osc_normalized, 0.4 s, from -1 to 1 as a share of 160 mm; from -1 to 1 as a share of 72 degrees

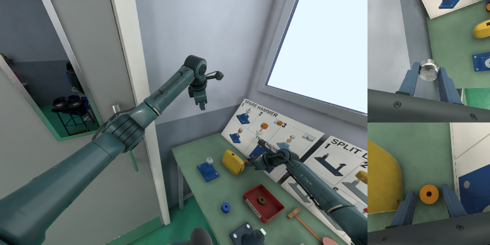R 607 -296 20, 47 41 -78, 66 -75 1, 46. L 659 -19 338, 47 -19 -86, -88 -13 -45, 32. Base. Camera 118 10 589, 83 9 -55, 11 -99 0

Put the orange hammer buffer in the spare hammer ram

[0.000, -0.004, 0.000, -0.003, 0.000, 0.001, 0.61, 0.000, 0.000, 0.000, 0.000, 0.000, 0.000, 0.59, 0.000, 0.000, 0.000]
